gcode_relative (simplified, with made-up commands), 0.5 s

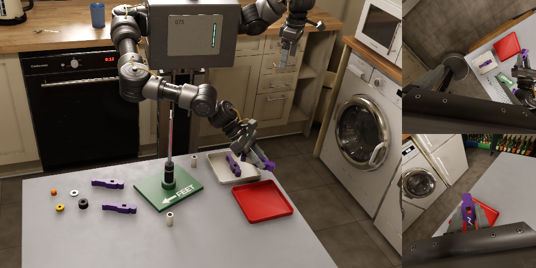R 662 132 185, 47 61 -64, 79 -61 -1, 26. L 401 278 428, 0 0 -100, 78 -63 0, 110. Camera 1638 -355 1050, -78 22 -58, 22 97 7

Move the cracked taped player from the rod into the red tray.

T1 G91 G1 X13.7 Y33.0 Z-65.9 A-0.6 B0.1 C-15.4 S0.2
